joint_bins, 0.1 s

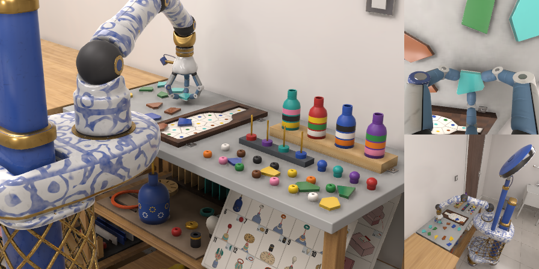R joints -26 65 5 57 -5 58 50, 602 295 19, 0 1 -100, 95 -32 0, 41, tips 0 -31 133, 24 13 132, -24 14 132. Torso joints 518. Base. Camera -812 -1275 708, 64 67 -36, 72 -69 0

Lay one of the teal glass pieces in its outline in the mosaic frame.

130 117 129 146 127 121 124 47 128 128 128 128 128 128 128 128 128 128 128 128 128
